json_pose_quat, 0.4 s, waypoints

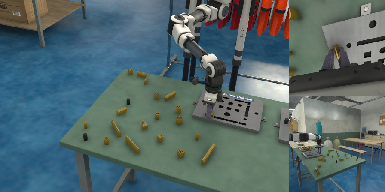R 850 82 37, 0 0 -100, -100 7 0, 18. Base. Camera 2035 154 927, -78 -25 -57, -31 95 1
{"arm": {"position": [0.850, 0.082, 0.037], "rotation": [0.000, -0.683, 0.731, 0.000], "gripper": 0.018}, "base": [0.000, 0.000, 0.000]}

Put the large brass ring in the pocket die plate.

{"arm": {"position": [0.873, 0.047, 0.078], "gripper": 0.048}}
